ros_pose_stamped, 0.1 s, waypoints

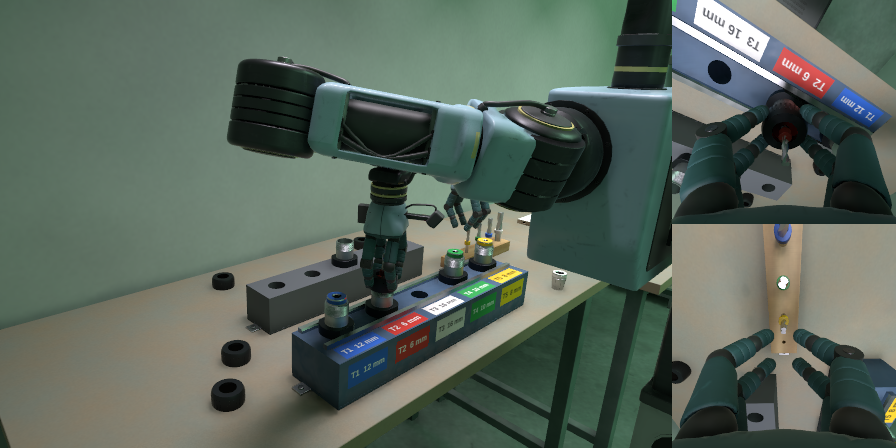R 483 -302 114, 0 0 -100, -100 0 0, 19, tips 19 -18 131, 19 17 131, -19 17 131, -19 -17 131. L 334 163 147, 0 0 -100, -49 87 0, 30, tips 20 24 130, 19 -23 130, -19 -24 130, -19 25 131. Base. Camera -191 751 490, 71 -64 -31, -67 -75 2
right_pose: {position: {x: 0.4831, y: -0.3017, z: 0.1137}, orientation: {x: 0.706, y: -0.708, z: 0.000, w: 0.002}}
right_gripper: {position: 0.0191}
right_thumb: {thumb_x: 0.0187, thumb_y: -0.0178, thumb_z: 0.1313}
right_index: {index_x: 0.0186, index_y: 0.0175, index_z: 0.1312}
right_middle: {middle_x: -0.0186, middle_y: 0.0173, middle_z: 0.1313}
right_ring: {ring_x: -0.0186, ring_y: -0.0174, ring_z: 0.1312}
left_pose: {position: {x: 0.3344, y: 0.1635, z: 0.1465}, orientation: {x: -0.251, y: 0.968, z: 0.001, w: 0.002}}
left_gripper: {position: 0.0301}
left_thumb: {thumb_x: 0.0199, thumb_y: 0.0236, thumb_z: 0.1297}
left_index: {index_x: 0.0186, index_y: -0.0227, index_z: 0.1301}
left_middle: {middle_x: -0.0186, middle_y: -0.0241, middle_z: 0.1304}
left_ring: {ring_x: -0.0186, ring_y: 0.0247, ring_z: 0.1305}
base: {forward: 0.0000, left: 0.0000, turn_left: 0.000}

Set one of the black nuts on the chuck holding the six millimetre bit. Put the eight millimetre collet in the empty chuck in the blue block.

right_pose: {position: {x: 0.4831, y: -0.3017, z: 0.0737}, orientation: {x: 0.703, y: -0.711, z: -0.001, w: 0.001}}
right_thumb: {thumb_x: 0.0188, thumb_y: -0.0180, thumb_z: 0.1314}
right_index: {index_x: 0.0186, index_y: 0.0179, index_z: 0.1313}
right_middle: {middle_x: -0.0186, middle_y: 0.0177, middle_z: 0.1314}
right_ring: {ring_x: -0.0186, ring_y: -0.0178, ring_z: 0.1313}
left_pose: {position: {x: 0.3345, y: 0.1632, z: 0.1445}, orientation: {x: -0.411, y: 0.911, z: 0.002, w: 0.001}}
left_gripper: {position: 0.0467}
left_thumb: {thumb_x: 0.0189, thumb_y: 0.0332, thumb_z: 0.1303}
left_index: {index_x: 0.0186, index_y: -0.0327, index_z: 0.1302}
left_middle: {middle_x: -0.0186, middle_y: -0.0329, middle_z: 0.1304}
left_ring: {ring_x: -0.0186, ring_y: 0.0330, ring_z: 0.1306}
base: {forward: 0.0002, left: 0.0001, turn_left: 0.000}
